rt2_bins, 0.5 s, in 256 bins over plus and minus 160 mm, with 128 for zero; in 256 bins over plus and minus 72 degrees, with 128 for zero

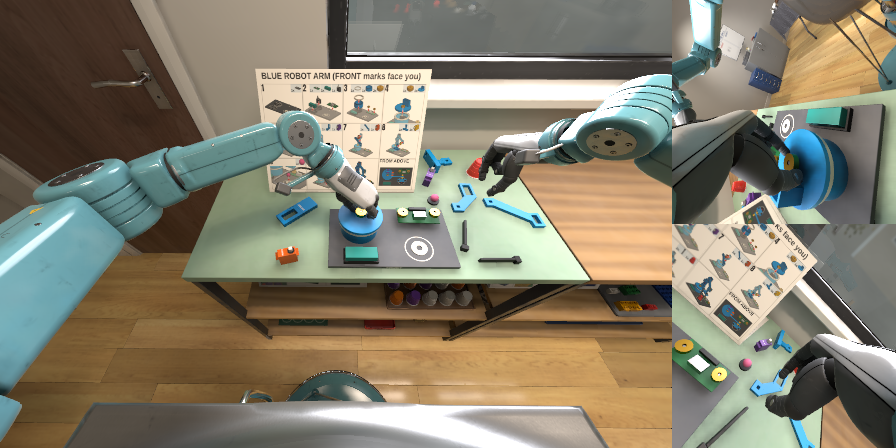R 529 -321 943, 0 0 -100, 100 0 0, 17, tips 15 24 124, 16 70 125, 6 44 74. L 500 -56 882, 28 -21 -94, 53 85 -3, 15, tips 17 -26 124, 15 -67 125, 7 -44 64. Base. Camera 174 0 1274, 59 0 -80, 1 -100 0

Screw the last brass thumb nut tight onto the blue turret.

0 128 128 128 128 128 128 210 128 128 128 128 128 128 128 128 128 127 129 128 128 128 133 205 127 129 128 128 128 128 127 128 134 128 128 128
